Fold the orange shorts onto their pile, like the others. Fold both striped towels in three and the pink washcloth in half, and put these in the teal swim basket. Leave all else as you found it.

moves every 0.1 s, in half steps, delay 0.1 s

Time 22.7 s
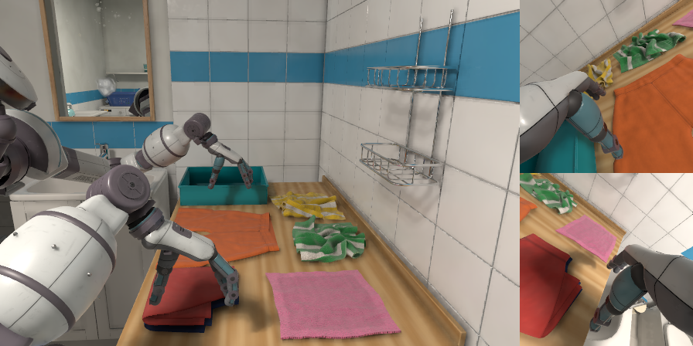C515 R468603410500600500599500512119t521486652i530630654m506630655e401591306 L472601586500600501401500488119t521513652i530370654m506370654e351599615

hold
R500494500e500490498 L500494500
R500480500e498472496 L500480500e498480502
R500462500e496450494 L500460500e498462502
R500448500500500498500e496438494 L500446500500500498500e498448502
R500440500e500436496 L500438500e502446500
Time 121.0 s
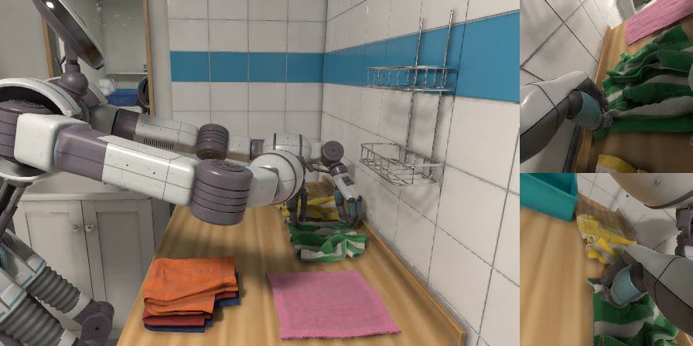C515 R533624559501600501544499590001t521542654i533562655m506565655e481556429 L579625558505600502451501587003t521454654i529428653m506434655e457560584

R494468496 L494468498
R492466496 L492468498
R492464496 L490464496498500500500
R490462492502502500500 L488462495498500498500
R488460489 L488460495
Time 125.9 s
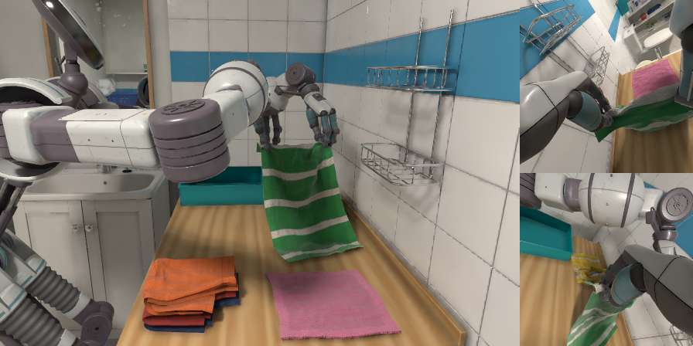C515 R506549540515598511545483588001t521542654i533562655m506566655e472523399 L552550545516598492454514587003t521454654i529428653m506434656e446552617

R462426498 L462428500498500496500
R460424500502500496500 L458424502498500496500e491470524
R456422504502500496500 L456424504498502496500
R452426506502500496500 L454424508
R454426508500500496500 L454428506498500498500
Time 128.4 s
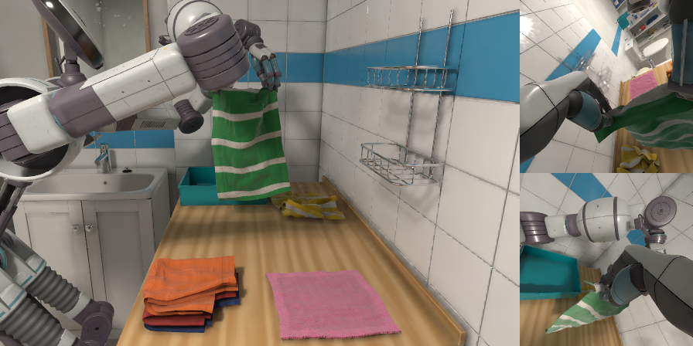C515 R463509578523596514544477587001t521542654i533562655m506566656e478487441 L509510584524596490455521587003t521454653i529428653m506433656e421543650

R486500543e496482542 L484500545
R486498537e498490540 L488498538
R493500522e501500526 L493500524
Re500498508
hold
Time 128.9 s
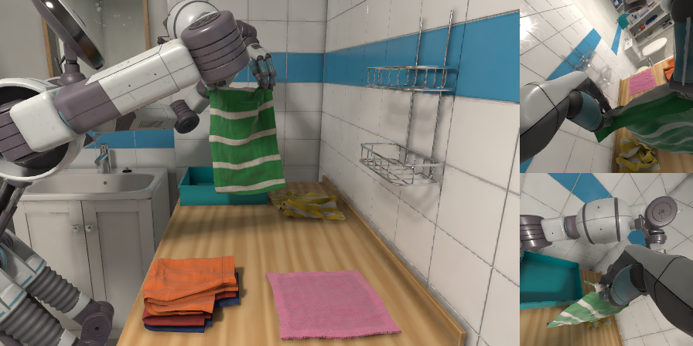C515 R459508588523596514544477587001t521542654i533562655m506566656e478484451 L505509594524596490455521587003t521454653i529428653m506433656e416544654

R500498496
hold
hold
hold
R500500502 L500500502
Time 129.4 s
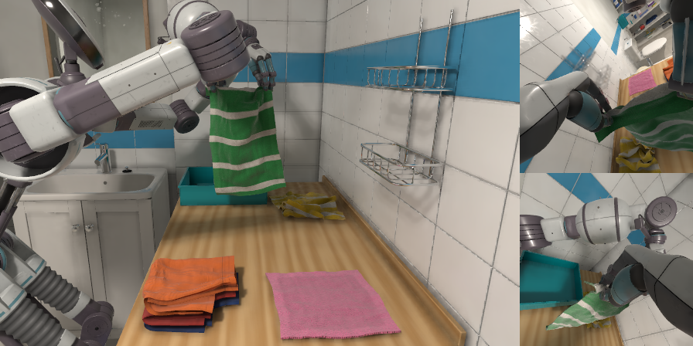C515 R460508588523596515544476587001t521542654i533562655m506566656e478484451 L505510594524597490455520587003t521454653i529428653m506433656e416544654

hold
hold
hold
hold
hold
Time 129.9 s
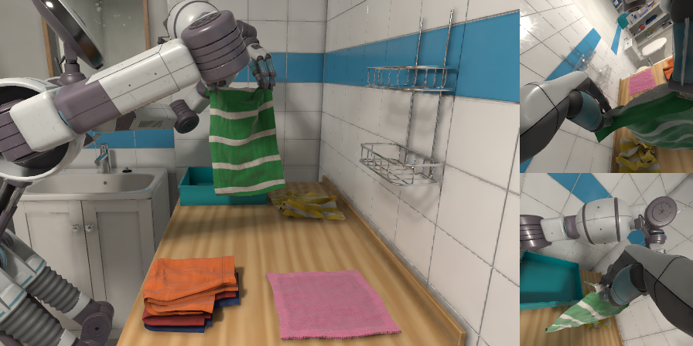C515 R460509588523596514544476587001t521542654i533562655m506566656e478484451 L505510594524597490455520587003t521454653i529428653m506433656e416544654

hold
hold
hold
hold
hold
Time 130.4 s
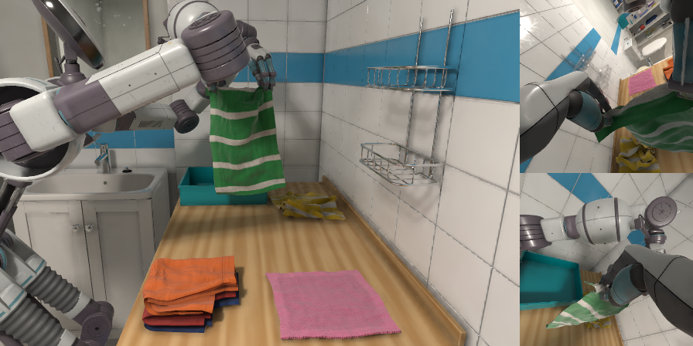C515 R460509588523596514544476587001t521542654i533562655m506566656e478484451 L505510594524597490455520587003t521454653i529428653m506433656e416544654

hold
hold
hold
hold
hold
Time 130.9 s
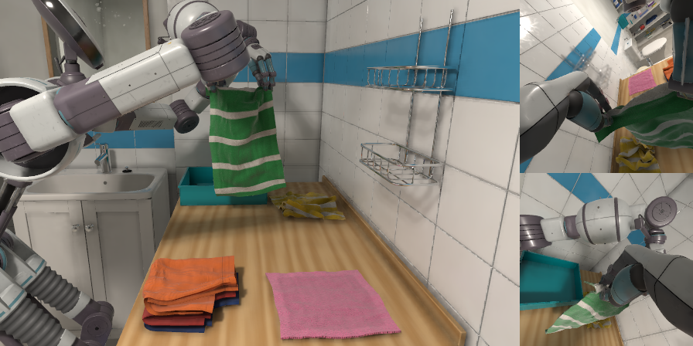C515 R460509588523596514544476587001t521542654i533562655m506566656e478484451 L505510594524597490455520587003t521454653i529428653m506433656e416544654

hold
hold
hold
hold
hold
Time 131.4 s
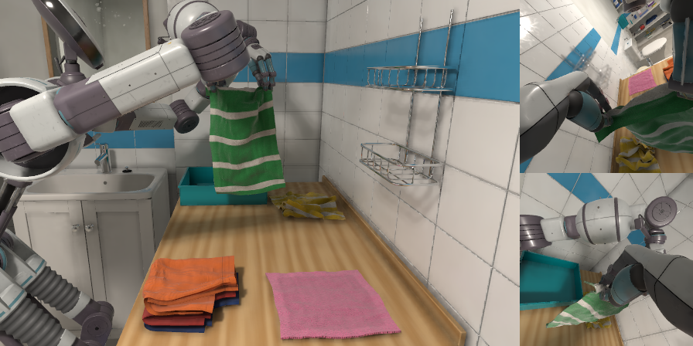C515 R460509588523596514544476587001t521542654i533562655m506566656e478484451 L505510594524597490455520587003t521454653i529428653m506433656e416544654

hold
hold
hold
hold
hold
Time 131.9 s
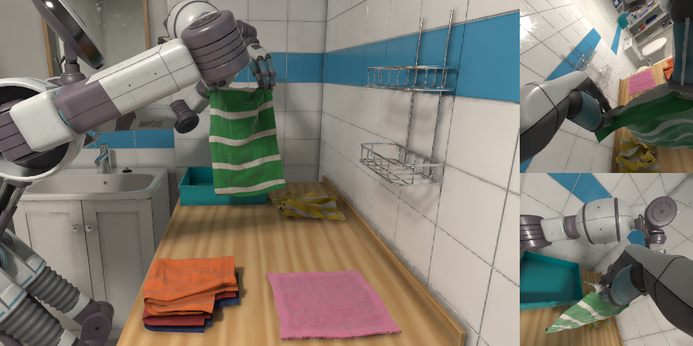C515 R460509588523596514544476587001t521542654i533562655m506566656e478484451 L505510594524597490455520587003t521454653i529428653m506433656e416544654

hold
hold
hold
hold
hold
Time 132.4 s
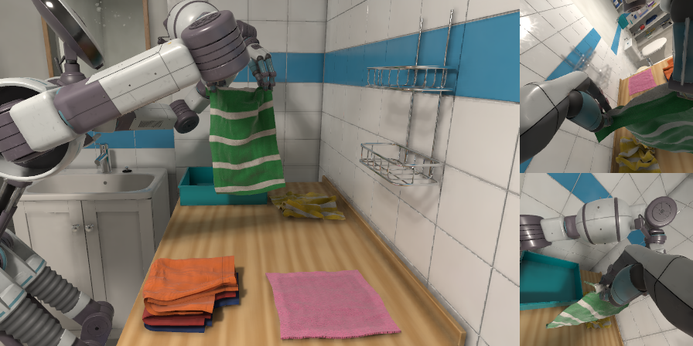C515 R460509588523596514544476587001t521542654i533562655m506566656e478484451 L505510594524597490455520587003t521454653i529428653m506433656e416544654

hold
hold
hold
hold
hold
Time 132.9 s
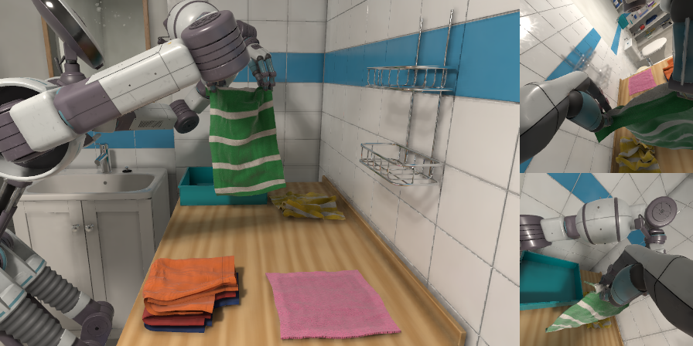C515 R460509588523596514544476587001t521542654i533562655m506566656e478484451 L505510594524597490455520587003t521454653i529428653m506433656e416544654

R495500512 L497502512
R493500522 L495506522500502502500
R491502530500502502500 L493508530
R493504530 L493510530498500504500
R493504528500502504500 L493510528
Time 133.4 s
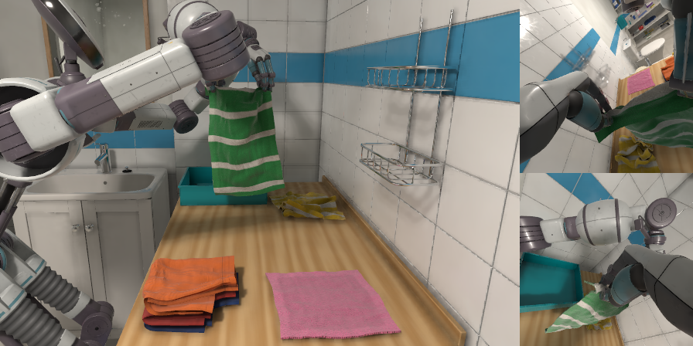C515 R459509591523596514544477587001t521542654i533562655m506566656e478483455 L504511597523597490456520588003t521454653i529428653m506433656e414544655

R493506526500502504500 L493512524500500504500e481500513
R493506522 L493512522500500504500
R493508520500502502500 L493514522500500504500
R493510520500502504500 L495518520500500504500
R495512518 L495518518500500504500
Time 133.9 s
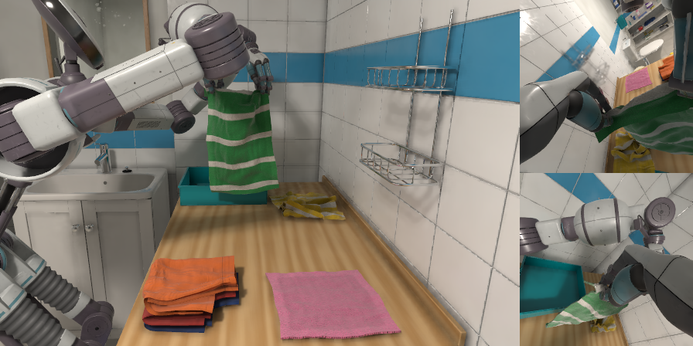C515 R457510598521597514546478586001t521542654i533562655m506566656e477483462 L502514603520597489455519587003t521454653i529428653m506433656e410545658

R495514514500502504500 L495518514500500504500
R496514510500502504500 L496520510500500504500
R496516508502502504500 L496522506500500506500
R496516504502502504500 L498524504
R498520500500502504500 L498524500500500504500
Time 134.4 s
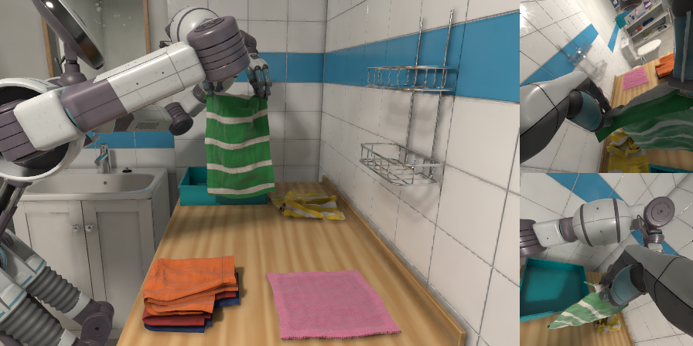C515 R455514601517598513548480585001t521542654i533562655m506566656e478485466 L501519607517598489454518587003t521454653i529428653m506433656e408547659

R498522496498502504500 L498526496500500504500
R499526488 L498528490502500504500
R501530482498500504500 L501534482502500504500
R501536476 L503536476
R501540474498500504500 L503538472500500504500
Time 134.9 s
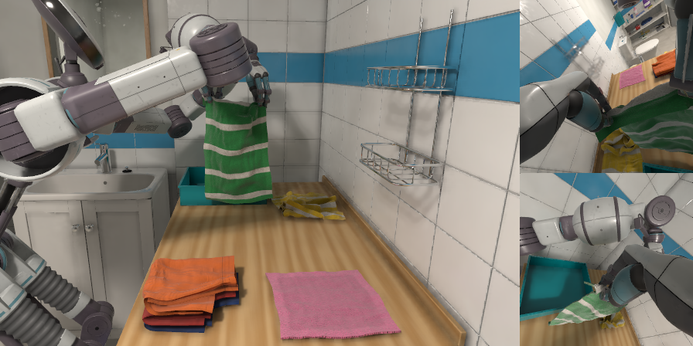C515 R455520599514598512550482585001t521542654i533562655m506566656e479488464 L500526605513599489454516587003t521454653i529428653m506434656e407551659

R503540472498500504500 L503538472
R503540472498500504500 L503538470502500504500
R503540470498500504500 L505538470
R503540468 L506540466
R506540464498500504500 L506542464500500502500
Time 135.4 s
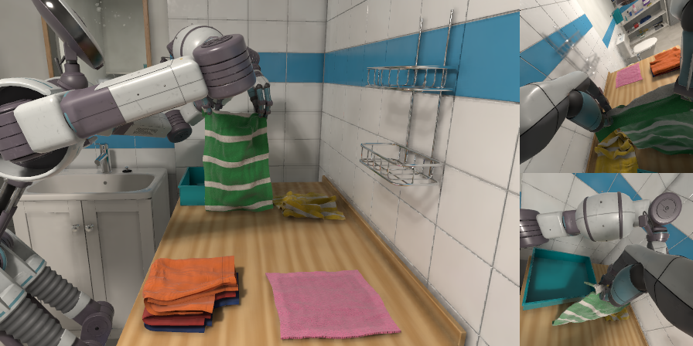C515 R455530593511599511550485585001t521542654i533562655m506566656e482494458 L501535598511599490453514587003t521454654i529428653m506434656e407555658

R506542462 L506540462500500504500
R506542458498500504500 L506542460502500504500
R506542458e502518458 L506542456
R506544456496500504500e502520458 L506542456502500502500
R506542454 L506542454
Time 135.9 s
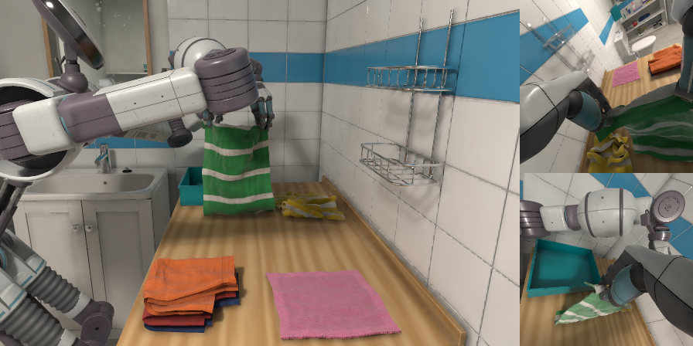C515 R456540583509599510551487585001t521542654i533562655m506566656e483501448 L502546588508599491453512587003t521454654i529428653m506434656e408561655

R506544454 L506544452502500504500
R508544452498500502500 L508544452e511518486
R508546452498500504500 L508542452e509516488
R506544452498500504500 L506544452500500502500
R506542454498502504500 L506542452502500502500
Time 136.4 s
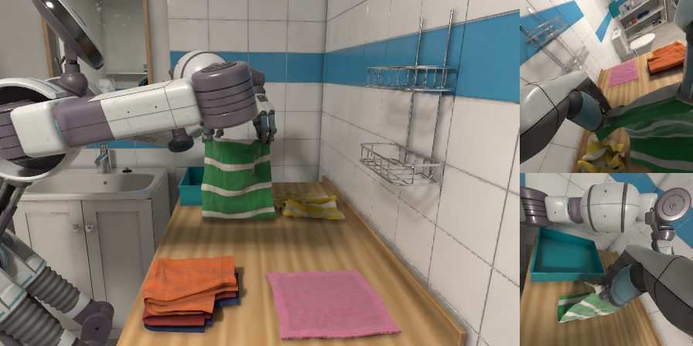C515 R458552571507599508551490586001t521542654i533562655m506566656e483508436 L504557577506600492453510588003t521454654i529428653m506434656e411566652

R506542454 L506544452502500504500
R506544454496500504500 L506542454
R506544454 L506544456500500502500
R506542458 L506540458
R506540458498500502500e488522453 L506540458502500502500
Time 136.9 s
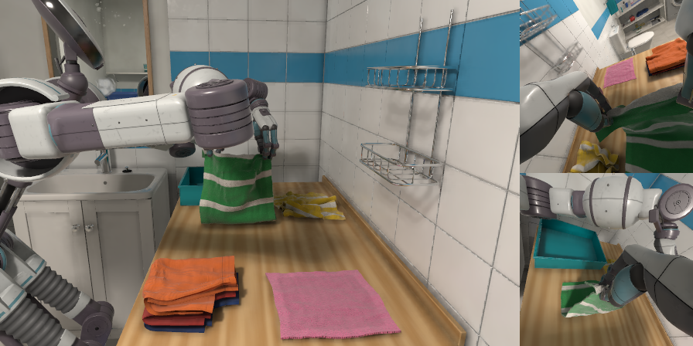C515 R459562559504600506551493585001t521542654i533562655m506566656e482516424 L505568565504600493452508588003t521454654i529428653m506434656e414571647

R506540460e488522453 L506540458
R506540460498500502500e486518457 L506540460502500500500
R504542460 L506542460502500500500
R506538460498500502500 L506538460502500500500
R504540460498500502500 L504540460
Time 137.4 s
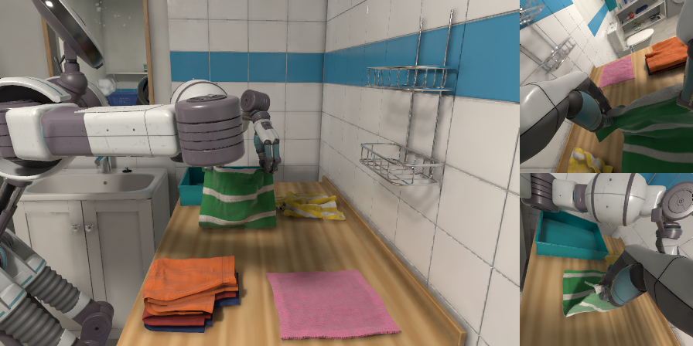C515 R461572549503600505551494586001t521542654i533562655m506566656e478522412 L506578555503600495452506588003t521454654i529428653m506434656e417575642

R506538462 L506536460502500500500
R506538462496500500500 L506536462
R504536464 L506536464502500502500
R504534464498500502500 L504536466
R506534466 L504534464502500500500
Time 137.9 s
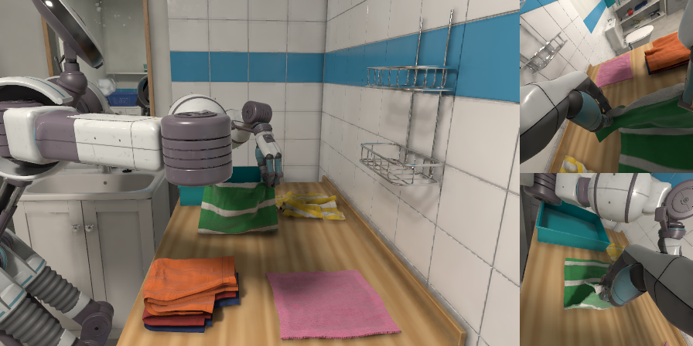C515 R462582540503600503551496586001t521542654i533562655m506566656e474528402 L508587545502600496452504588003t521454654i529428653m506434656e419580637

R506534466498500502500 L506532466502498500500
R504534466 L506532466502500500500
R503532468 L505532468502500500500
R503532468498500502500 L503530468502500500500
R503528470e483504475 L503528470
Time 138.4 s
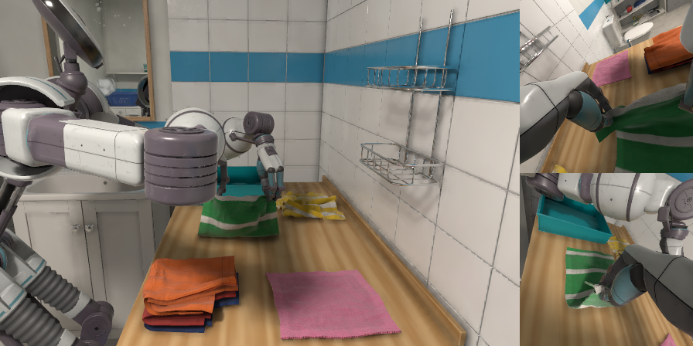C515 R463591531501600502551497586001t521542654i533562655m506566655e469533393 L509596537501600498452502588003t521454654i529428653m506434656e422584631

R503528472 L503528470e511510484
R503526474498500500500 L503528474502500500500
R505524474 L505522474502500500500
R503526474 L503526474
R503524476 L503522476
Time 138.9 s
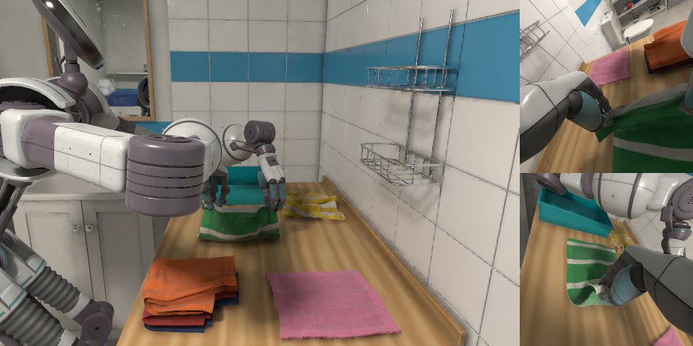C515 R464598524501600501551499586001t521542654i533562655m506566655e464535386 L509603530501600499452501588003t521454654i529428653m506434656e424587627

R503514486 L503514486
R500504496498502502500
R500500500
hold
hold
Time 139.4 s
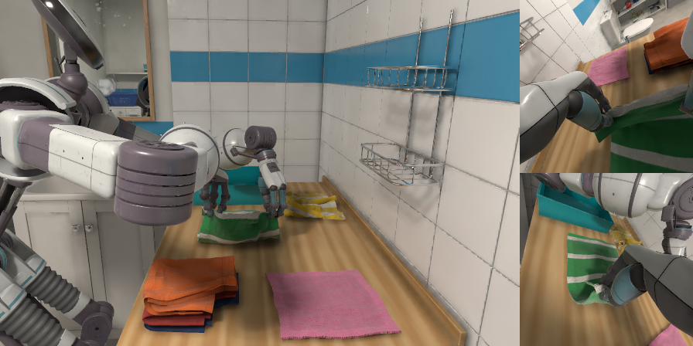C515 R464601521500600500552500585001t521542654i533562655m506566655e462537383 L510606526500600499452501588003t521454654i529428653m506434656e425588625

hold
hold
R500498498 L500500498
hold
hold
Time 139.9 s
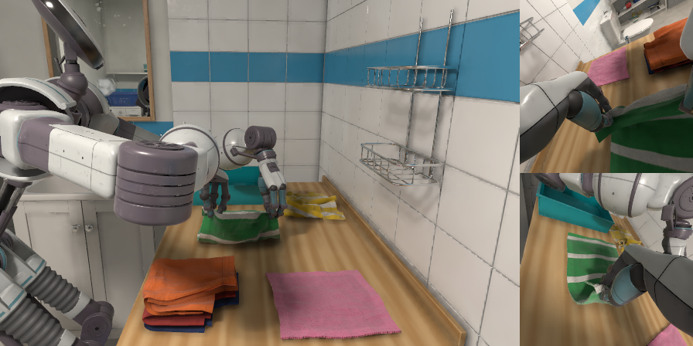C515 R464601521500600500552500585001t521542654i533562655m506566655e462537383 L510606526500600499452501588003t521454654i529428653m506434656e425588625

hold
Le504486508
Le507462522
Le510440535
R500500500 Le510432537
Le511432533
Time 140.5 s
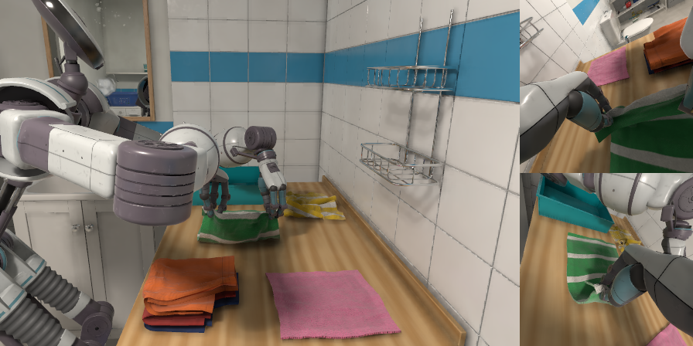C515 R464600521500600500552500585001t521542654i533562655m506566655e462537383 L510606526500600500452500588003t521454654i529428653m506434656e426582629

Le509434530
Le511432527
Le511430523
L502498500e509430520
L500500500500500502500e511418521
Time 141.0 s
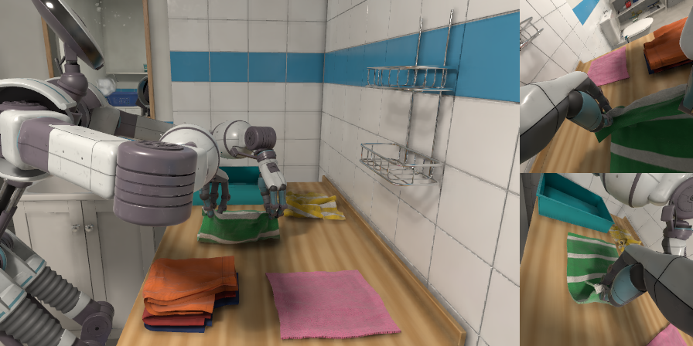C515 R464601521500600500552500585001t521542654i533562655m506566655e462537383 L510606526501600500452500588003t521454654i529428653m506434656e428566636

Le511412519
Le506446510
L502498502
hold
hold
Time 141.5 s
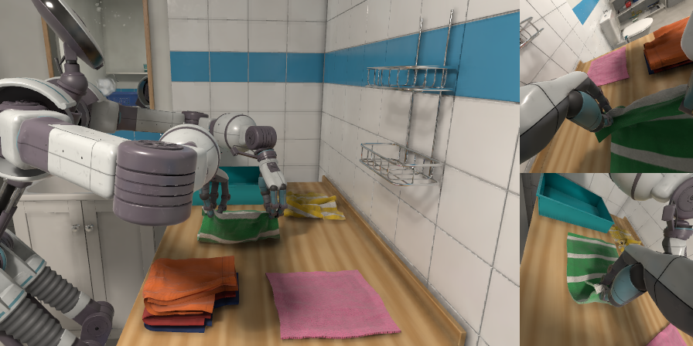C515 R464601520500600500552500585001t521542654i533562655m506566655e462537383 L510606526500600500452500588003t521454654i529428653m506434656e431551639

hold
hold
R498504504500498500500 L500504502498500498500
R498510510498498502500 L500508506496500496500
R497516514496498502500 L498512510494500496500
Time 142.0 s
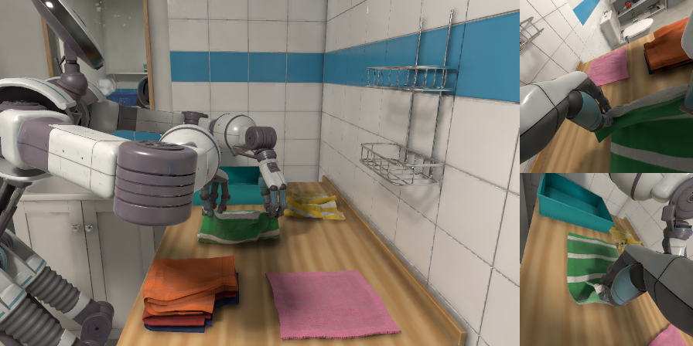C515 R464601521500600500551500586001t521542654i533562655m506566655e462537383 L510606526500600499452501588003t521454654i529428653m506434656e430551639

R497518518494498504500 L499514512492500496500
R495522520492498504500 L497518514490502496500
R495524520492498504500 L497518514490502496500
R495526522492498504500 L497522518490502494500
R497526522492498506500 L499522518488502493500
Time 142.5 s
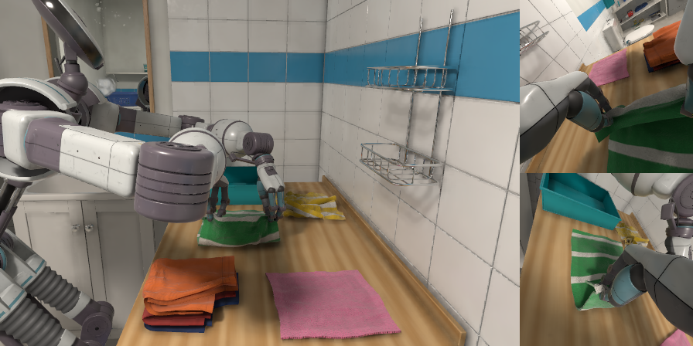C515 R463606525497600494550507586001t521542654i533562655m506566655e467539390 L509610529504600492453509588003t521454654i529428653m506434656e425556643

R495528524492498506500 L497524518486502493500
R497530524492498506500 L499524518486502493500
R495530524492498506500 L497526518486502493500
R497530524492498506500 L497526520488502493500
R495528524492496504500e522500545 L497526520488502493500
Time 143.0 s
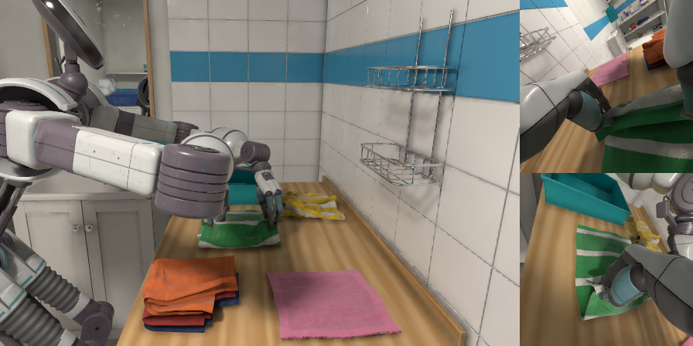C515 R462613531493599487548515587001t521542654i533562655m506566655e472541400 L509616533510598481456522587002t521454653i529428653m506433656e417564648

R497528524490496504500e520502545 L497526518488502493500e471524513
R497526522492498504500e518504543 L499524518488502493500
R497526520492498506500e514510539 L501522518488502493500
R497524518494498504500 L499524516490502496500
R497520518494498504500 L501518514490502496500
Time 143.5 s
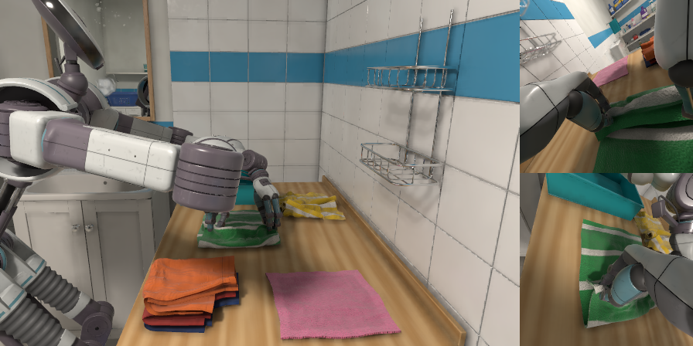C515 R461620536489597479544523586001t521542654i533562655m506566655e477543411 L509622537514595471459532585002t521453653i529428653m506433656e410570651

R497518514494500504500 L499516512492502496500
R498514510 L500514510
R498508506 L500508506496500498500
hold
R498500500500500500500 L502500498500500500500
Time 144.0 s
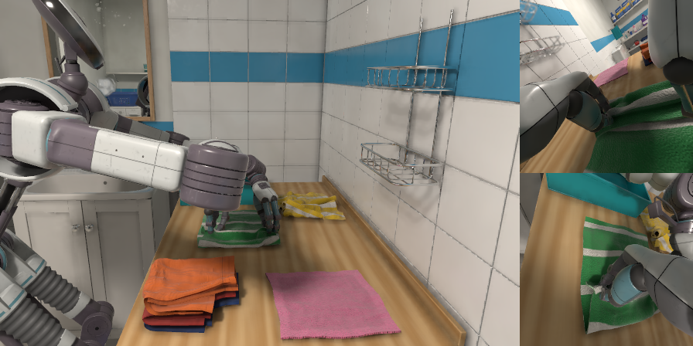C515 R461624539488596476544527586001t521542654i533562655m506566655e479545417 L508625540516593466461538584002t521453653i529428653m506433656e406575651

hold
hold
R498498502t503526491i496486494m500493496 L500498500502500500500t502477491i500509497m500509495
R498498506502500500500t502508496i497503499m499507498 L500496502504500502500t501495497i500497500m499495498
R498496508504500498500t501488499i500523501m500520500 L502494502504500502500t500516500i500484501m499482499
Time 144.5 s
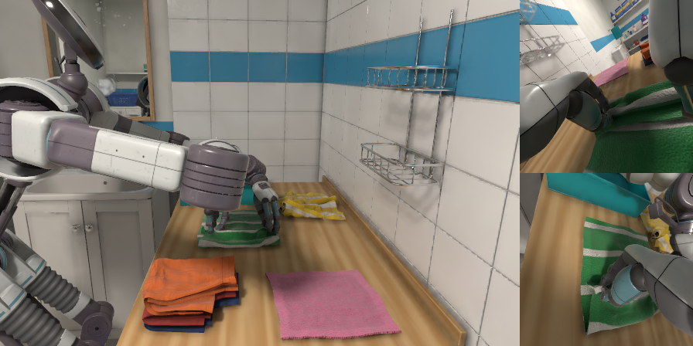C515 R461624539488596476544527586002t520542654i531563655m506566655e479545417 L508625539516593467461537584003t521453653i529427653m506432656e406576651

R498496508t502480500i499525501m500524501 L502496502504500502500t500524500i500481501m500476500
R500496508504500498500t501477501i499522500m500519500 L500496502506500502500t500526500i500483501m500482499
R500496508t500488500i499513498m500510499 L500496504506500502500t500513500i500492500m500490499
R498496508504500498500t500497500i500506499 L500496504506502502500t500506500i500498500
R498496508504500498500m500501500 L500498504506502504500
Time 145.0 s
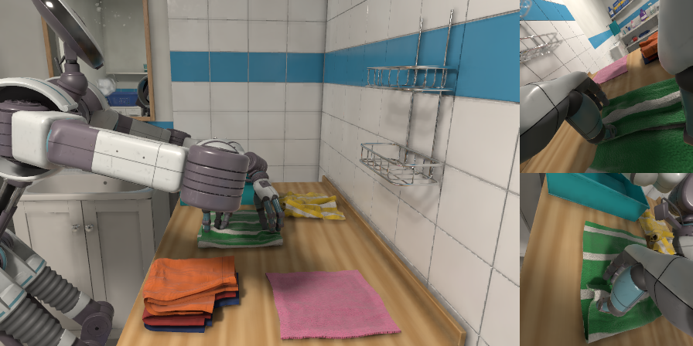C515 R461623541489597479544524587050t521522653i530592654m506593654e479545418 L509624541514595471460532586051t522478653i529406654m505408654e407573651

R498498508504500498500 L500496504506500504500t500501500
R500498508504500498500 L500496506506500502500t500499500
R500498508504500498500 L500496508506500502500
R500498508504500498500 L500496508506500502500
R500498506504500498500 L500498508506500502500t500499500
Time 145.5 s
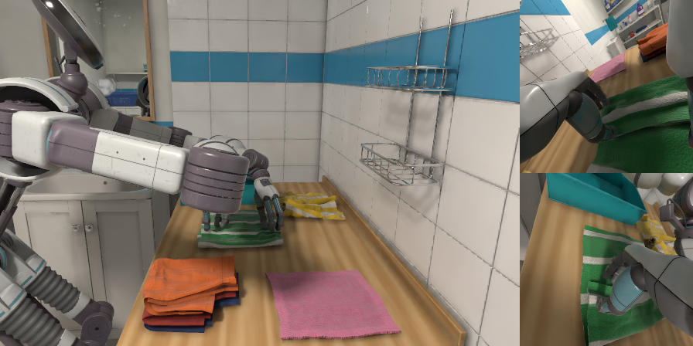C515 R460622543491598482544520587051t522522653i530593655m506593654e479546418 L508623542511596476460527587051t522478653i529407654m505407654e409570651

R498498506506500496500 L500498506506500502500
R498498506 L500496506
R498498504504500498500 L500496506504500502500e506484502
R500498504504500498500 L500498508504500502500
R500500504 L502498508506500502500
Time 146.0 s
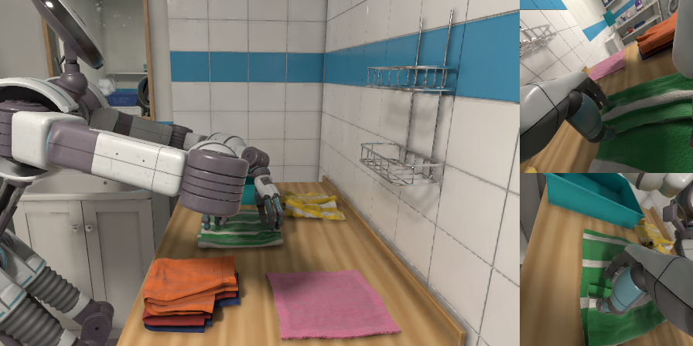C515 R460622545493599486545516588051t522522653i530593655m506593654e479547418 L508623544510597480459523588051t522478653i529407654m505407654e410568652

L500498504504500502500
hold
hold
hold
R498494504502498498500 L500494504
R498486508504496498500 L500488510502502502500
